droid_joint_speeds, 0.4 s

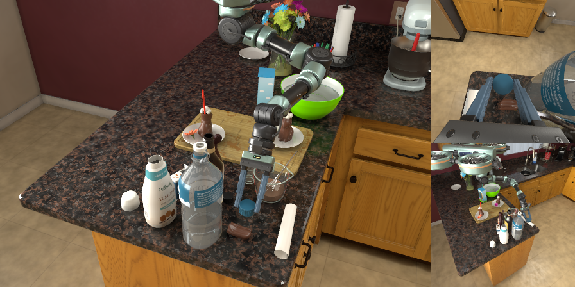R joints -37 80 97 99 116 49 -25, 581 -202 168, 44 -43 -79, -70 -71 0, 43. Torso joints 744. Camera 1292 -585 921, -76 31 -57, 38 92 0

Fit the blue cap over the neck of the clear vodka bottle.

[0.00, 0.37, -0.39, 0.27, -0.28, 0.40, -0.27, 0.53, 0.000]
